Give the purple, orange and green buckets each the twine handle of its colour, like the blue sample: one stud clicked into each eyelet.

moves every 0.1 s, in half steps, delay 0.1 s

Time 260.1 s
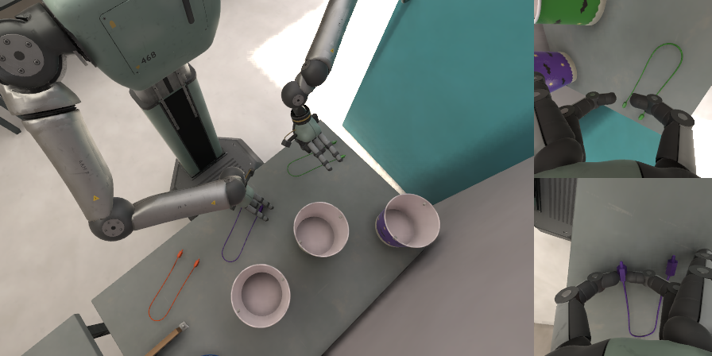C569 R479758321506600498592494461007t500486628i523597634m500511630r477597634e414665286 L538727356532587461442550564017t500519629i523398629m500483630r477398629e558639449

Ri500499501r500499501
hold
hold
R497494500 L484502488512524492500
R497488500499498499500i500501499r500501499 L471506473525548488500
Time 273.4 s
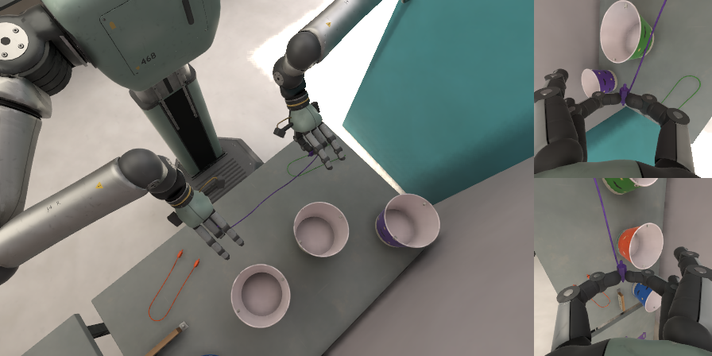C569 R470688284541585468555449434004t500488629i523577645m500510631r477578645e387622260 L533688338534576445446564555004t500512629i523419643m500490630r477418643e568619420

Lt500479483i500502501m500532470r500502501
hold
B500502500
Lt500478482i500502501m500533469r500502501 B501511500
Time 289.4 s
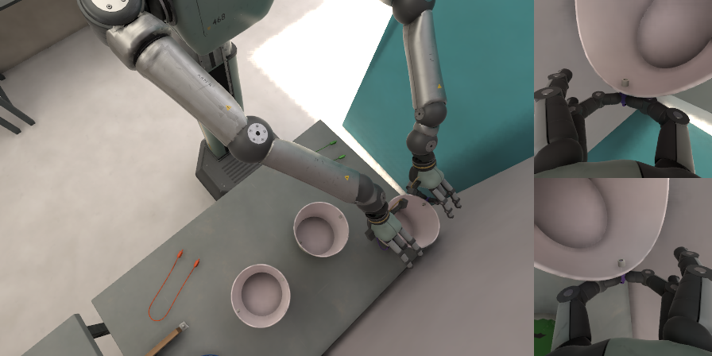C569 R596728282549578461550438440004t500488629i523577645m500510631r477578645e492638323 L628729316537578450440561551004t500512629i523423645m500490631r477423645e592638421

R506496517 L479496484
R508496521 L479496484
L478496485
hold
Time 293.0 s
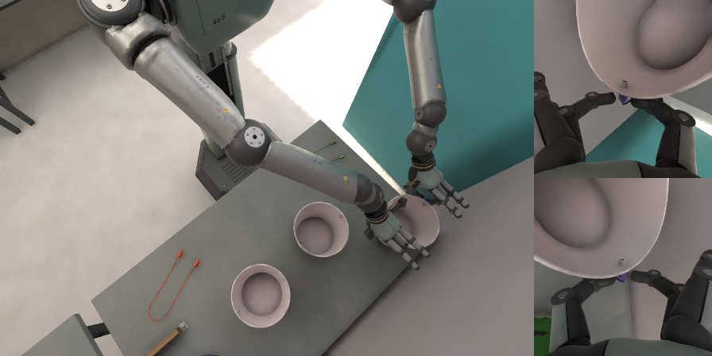C569 R594725283550578461550438440017t500481629i523601630m500516630r477603629e487635316 L627727317536578449440561551017t500519628i523398629m500484630r477399631e594636424

R440446524 L471464538t500500501
R423442525 L458464546
R413442527501500501500e428470440 L446470553e518484549
R406448528503500503500e428472448 L438474557501502501500
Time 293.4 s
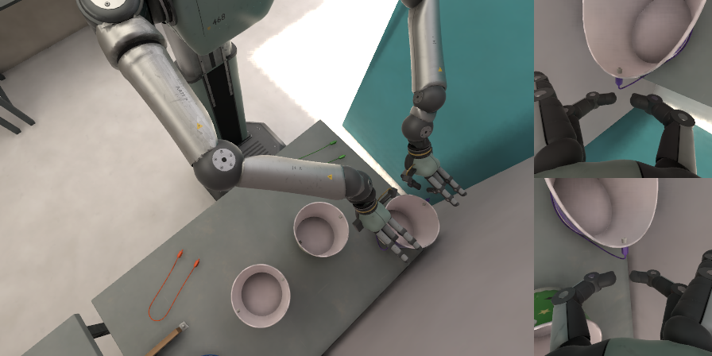C569 R580714288550577461550438440018t500481629i523603628m500517630r477602630e471630301 L620720326537578449440562551017t500519629i523399630m500484630r477399631e598633436

R402452527504502504500e429476457 L435478557506504503500i500498498
R397462527503502506500e430482464 L432484557506504503500
R395468526503502506500e431486469 L430486556506504503500
R397478527505502507500e434490475 L429488554506504503500
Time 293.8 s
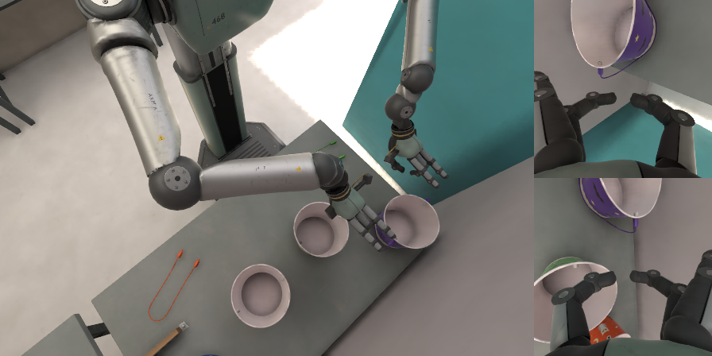C569 R559705294548579462551440439018t500481629i523603629m500517630r477602630e454625292 L606716338534580450441559554017t500519629i523399631m500484630r477399631e600630445

R392486529505502507500e432492479 L429486554507504504500
R391498528505502507500e433496485 L428488556509504502500
R391508528505502507500e432502489 L429486554507504501500
R392516529505502507500e430502491 L429488554506504503500
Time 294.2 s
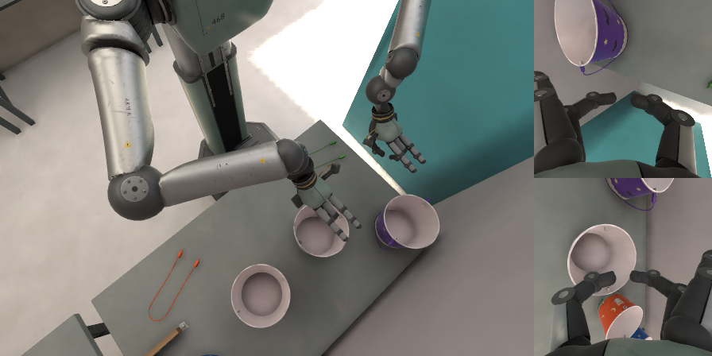C569 R536702300544582464553444436018t500481629i523603629m500517630r477602630e439624289 L590713350531583453441555559017t500519629i523399631m500484630r477399631e601629451

R397522527506502505500e428506496 L432488554506504503500
R401524526504502504500e426506501 L436488550506504503500
R411526524502502504500e434508502 L444490544
R426520519e442504504 L455492535
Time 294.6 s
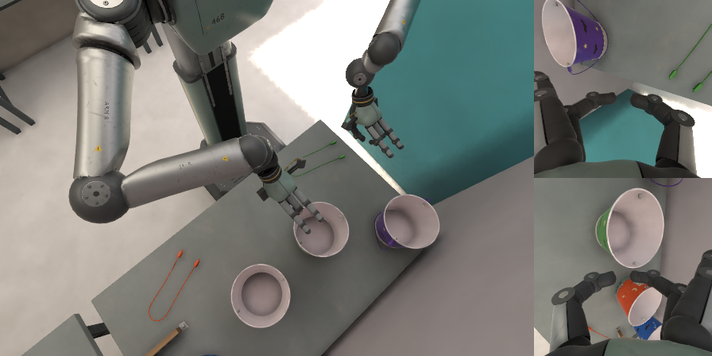C569 R514707306541585466554447434018t500481629i523603629m500517630r477602630e423625289 L576711361529585455442552563017t500519629i523399631m500484630r477399631e601629453

R443516515501500501500 L466496528
R466508510 L480498517501502501500
L492498506
hold
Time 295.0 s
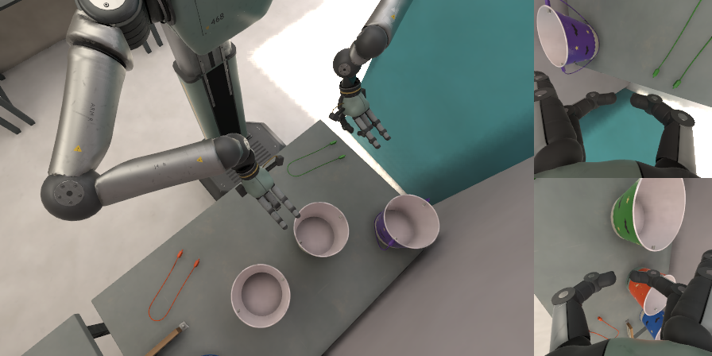C569 R504710308541585466554448434018t500481629i523603629m500517630r477602630e415626290 L570710366528585456443552563017t500519629i523399631m500484630r477399631e601630453

hold
hold
hold
R499498501 L497498503
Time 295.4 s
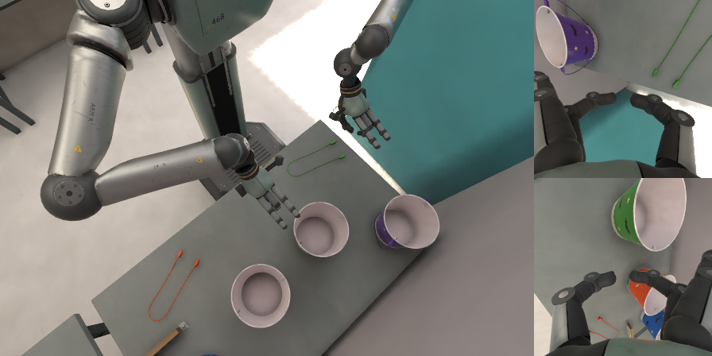C569 R504710308540585466554448434018t500481629i523603629m500517630r477602630e415626290 L570710366528585456442552564017t500519629i523399631m500484630r477399631e601630453

R501500501
hold
hold
hold
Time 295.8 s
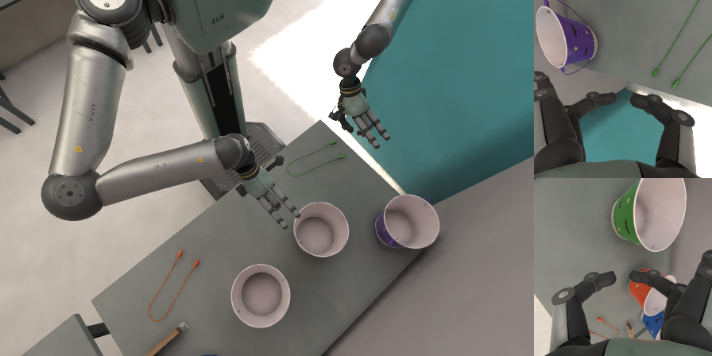C569 R505710308540585466554448434018t500481629i523603629m500517630r477602630e416626290 L570710366528585456442552564017t500519629i523399631m500484630r477399631e601630453

hold
B500496500
B500488500
B500478500
B500469500
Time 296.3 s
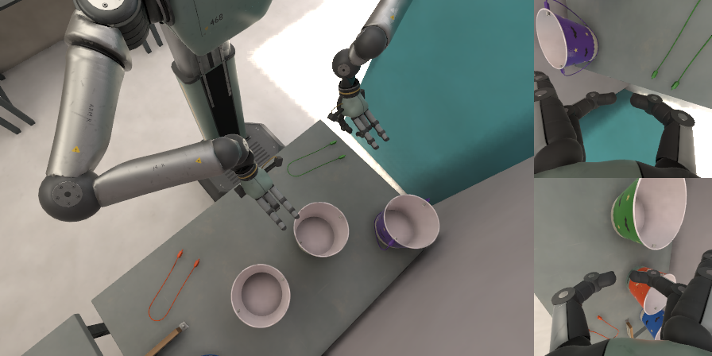C569 R502710306540585466554448434018t500481629i523603629m500517630r477602630e412626286 L567710364527585456442551563017t500519629i523399631m500484630r477399631e597630450

B499461500
B499454501
B499448501
B500442500
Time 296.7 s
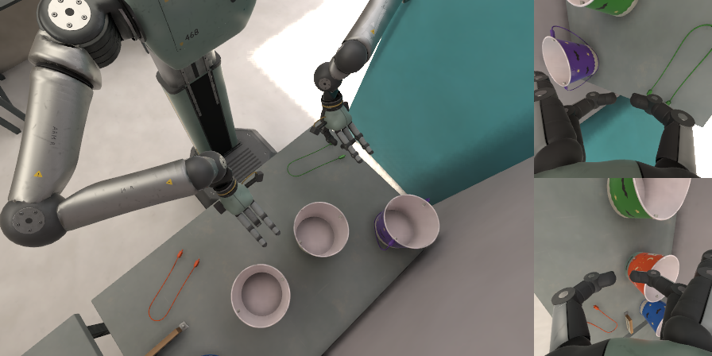C569 R487710293540585466554448434018t500481629i523603629m500517630r477602630e397626274 L552710351528585456442552563017t500519629i523399631m500484630r477399631e582630438

B500438500
B499434500
B499432500
B499432500
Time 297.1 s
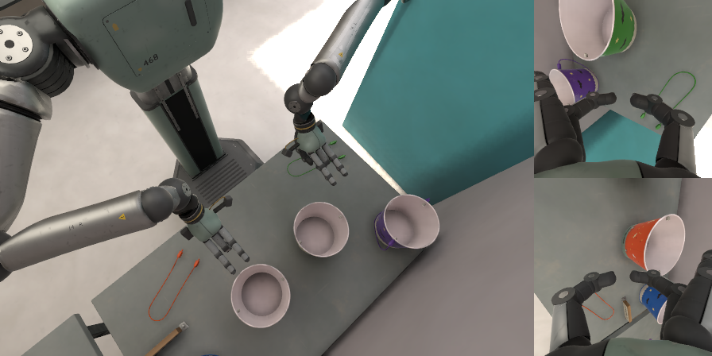C569 R465711274540585466554448434018t500481629i523603629m500517630r477602630e376626256 L531710332528585456442551563017t500519629i523399631m500484630r477399631e561630420

B499431501
B499431501
B500435500
B500438500
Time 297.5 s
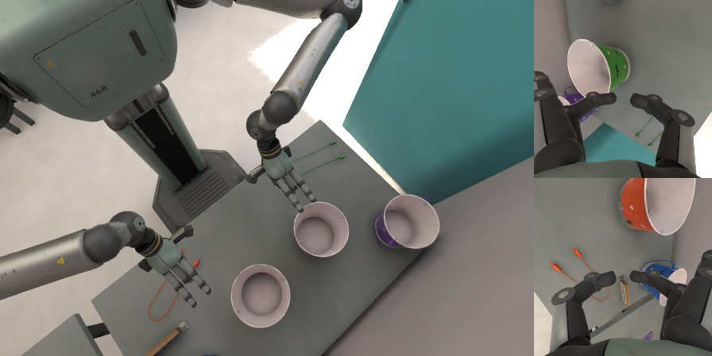C569 R443710255541585467554448434018t500481629i523603629m500517630r477602630e354626236 L508710313528585456442552563017t500519629i523399631m500484630r477399631e538630401

B499443500
B499448500
B499455500
B500463501
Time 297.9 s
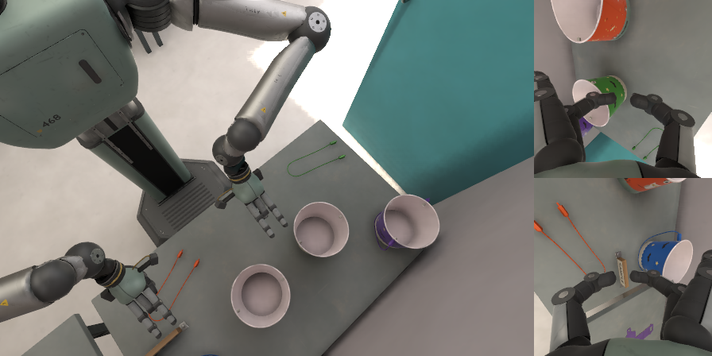C569 R425711240541585467554448434018t500481629i523603629m500517630r477602630e337626221 L490710298528585456442552563017t500519629i523399631m500484630r477399631e521630386

B500470500
B500479500
B500487500
hold
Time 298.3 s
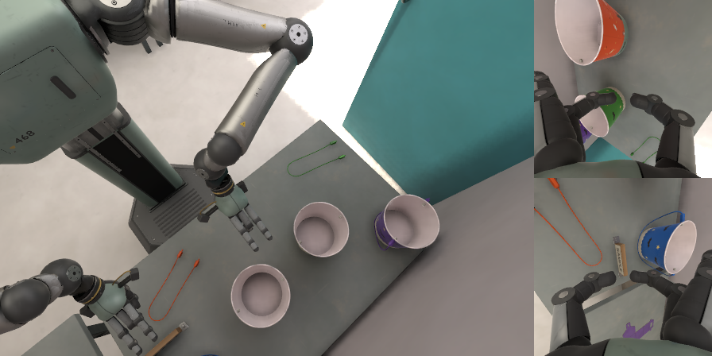C569 R418711233541585467554448434018t500481629i523603629m500517630r477602630e329626215 L483710292528585456442551563017t500519629i523399631m500484630r477399631e513630379

hold
R505508524502498504500 L502504510 B500500500
R507522542503494508500 L500508511
R507534558505488515500 L499512513501500499500
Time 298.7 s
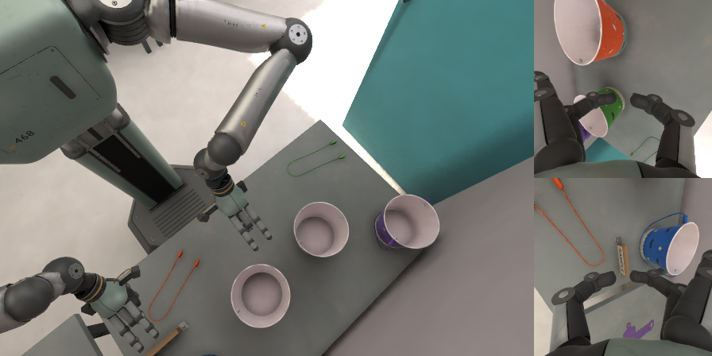C569 R419713238539587469557451434018t500481629i523603629m500517630r477602630e334628215 L484711293528585456442552563017t500519629i523399631m500484630r477399631e513630381

R510542569505486518500 L499514516
R512548582502482513500e581538515 L499516518501498499500
R512550587497478506500e562542519 L499516521503498500500
R510546580500478506500e552538520 L501518523
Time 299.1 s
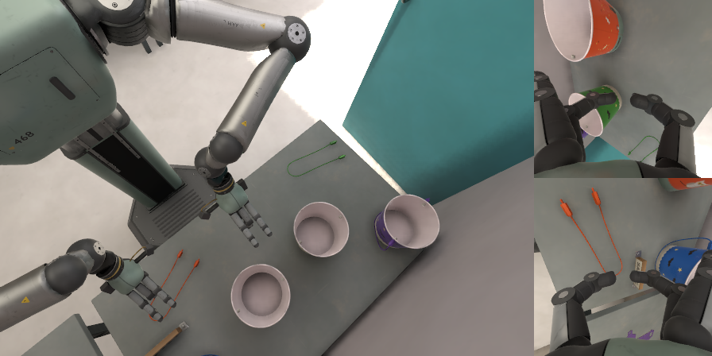C569 R421723254534590474570457442018t500481629i523603629m500517630r477602630e350636217 L484715296529586458442551564017t500519629i523399631m500484630r477399631e513631383

R509544573508480512500 L500520524503500497500
R510538558512484522500 L500522524503498497500
R512534546515486528500 L501522523504498498500
R512538538517488532500 L501522523
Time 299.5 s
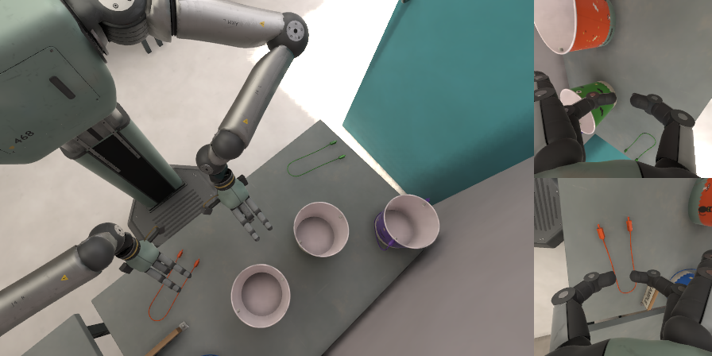C569 R424732268523596486582473449018t500481629i523603629m500517630r477602630e363641222 L484719302530586460442550564017t500519629i523399631m500484630r477399631e512632387

R512546538515488530500 L499520521501500499500
R510556534512488522500 L499516521
R507564525509488514500e531526528 L499514518501498499500
R506562511506492508500 L496512516
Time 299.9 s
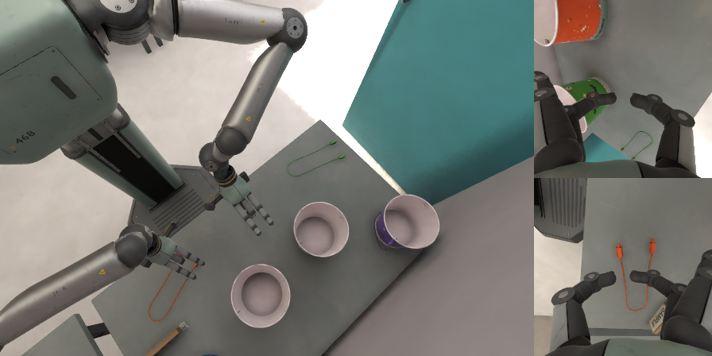C569 R426745275506600496589493456018t500481629i523603629m500517630r477602630e373647229 L485724306531587461442550564017t500519629i523399631m500484630r477399631e511633392

R504548498 L498510511
R498526496 L499506507
hold
hold
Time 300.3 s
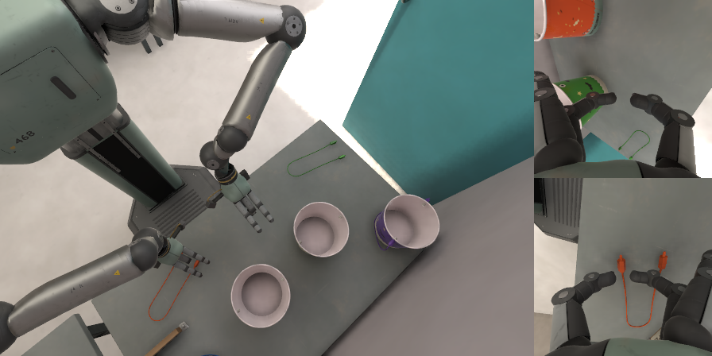C569 R427751275505600498590495457018t500481629i523603629m500517630r477602630e373649231 L485725308531587461442550564017t500519629i523399631m500484630r477399631e510633393

hold
hold
hold
R499500499 L497500497
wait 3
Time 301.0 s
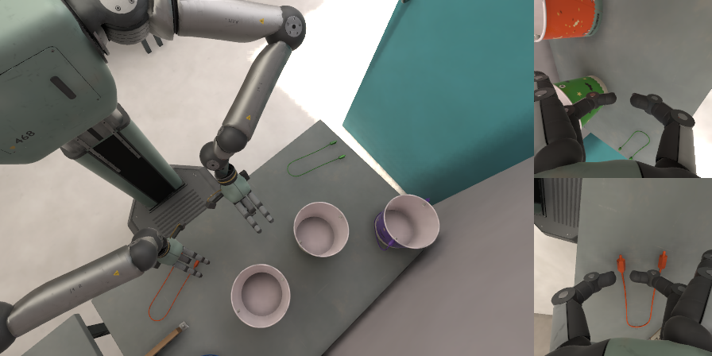C569 R427751275505600498590494457018t500481629i523603629m500517630r477602630e373649230 L485726307531587461442550564017t500519629i523399631m500484630r477399631e510633393

R497500500
R499504499
R499508499
R497508500
R497508500
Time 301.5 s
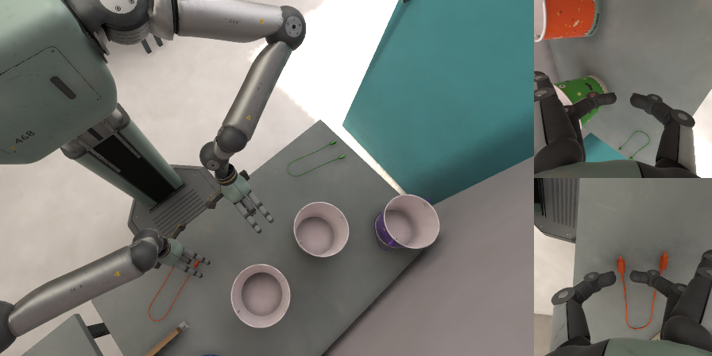C569 R427753274505600498590494456018t500481629i523603629m500517630r477602630e373650231 L485726307531587461442550564017t500519629i523399631m500484630r477399631e510633393

R499508499
R499508499
R497508500
R497510500
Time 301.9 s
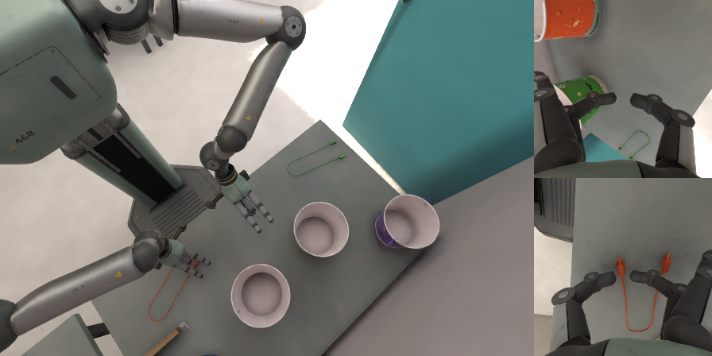C569 R427755274505600498590494457018t500481629i523603629m500517630r477602630e373651231 L485726307531587461442550564017t500519629i523399631m500484630r477399631e510633393

R497510500
R497508500
R499506501
R499506501
